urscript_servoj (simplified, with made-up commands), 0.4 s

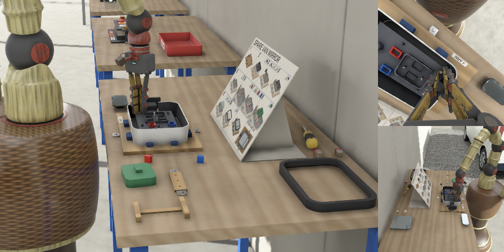R joints -9 -5 39 118 0 28 -8, 397 56 60, 0 0 -100, -30 96 0, 13. Torso joints 229. Base. Camera -467 -1617 658, 50 80 -33, 85 -53 1
servoj([-0.1519, -0.0907, 0.6834, 2.0631, -0.0052, 0.4867, -0.1439])
rq_move(231)
set_torso([0.229])
set_base([0.000, 0.000, 0.0000])

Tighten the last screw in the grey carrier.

servoj([-0.1589, -0.0955, 0.6837, 2.0716, 0.0045, 0.4830, -1.0435])
set_base([0.000, 0.000, 0.0001])
